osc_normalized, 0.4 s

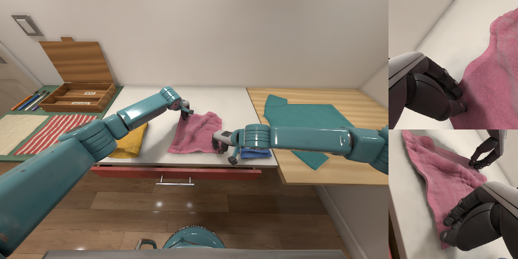R 473 -108 129, 1 1 -100, 82 58 1, 7, tips 15 36 124, 21 59 126, 4 59 125. L 677 50 129, 0 0 -100, -97 26 0, 8, tips 16 -36 125, 21 -58 125, 4 -58 125. Base. Head 0 50. Camera 170 0 625, 64 0 -77, 0 -100 0

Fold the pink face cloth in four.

[-0.011, -0.030, 0.003, 0.000, 0.000, 0.000, 0.82, 0.000, 0.000, 0.000, 0.000, 0.006, 0.001, 0.000, 0.000, 0.000, 0.037, 0.079, 0.004, 0.000, 0.000, 0.000, 0.80, 0.000, 0.000, 0.000, 0.000, 0.000, 0.000, 0.000, 0.000, 0.000, 0.000, 0.000, 0.000, 0.000, 0.000]
